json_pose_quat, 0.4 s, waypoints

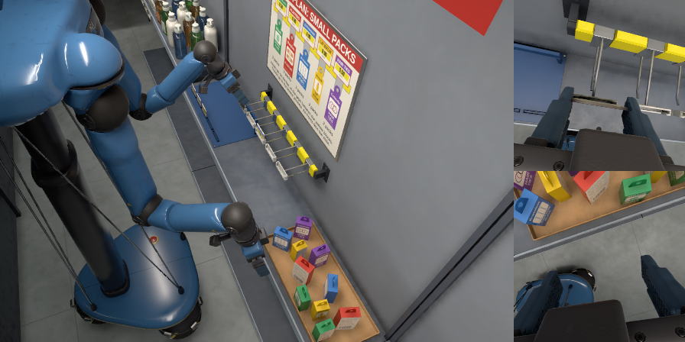R 377 -459 987, 29 -3 -96, -10 -99 0, 94. L 518 115 1086, 52 -7 -85, 4 -99 11, 59. Base. Camera 141 -951 1988, 26 60 -76, 94 -35 4
{"right": {"position": [0.377, -0.459, 0.987], "rotation": [0.008, 0.988, -0.050, 0.146], "gripper": 0.094}, "left": {"position": [0.518, 0.115, 1.086], "rotation": [0.048, 0.961, 0.034, 0.272], "gripper": 0.059}, "base": [0.000, 0.000, 0.000]}

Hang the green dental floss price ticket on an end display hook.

{"left": {"position": [0.520, 0.120, 1.080], "rotation": [0.043, 0.961, 0.033, 0.272], "gripper": 0.050}}
